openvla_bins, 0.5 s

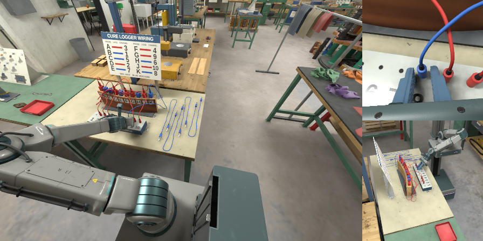R -334 -4 847, -4 -10 99, 100 -2 4, 22. Base. Head -77 47. Camera 680, 0 -68 -73

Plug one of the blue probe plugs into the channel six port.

141 139 85 101 153 135 52 128 128 128 128 128
